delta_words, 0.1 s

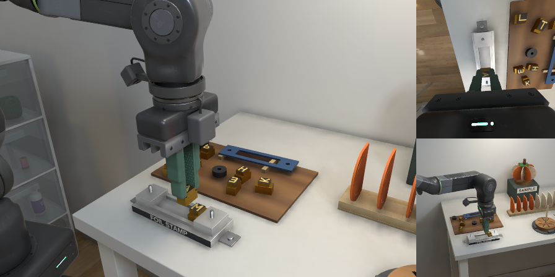R -44 279 437, 0 100 0, 58 0 81, 17. Camera 1144, -2 43 90, 100 4 0

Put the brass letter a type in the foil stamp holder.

R down 5 tipaway 0 close 17
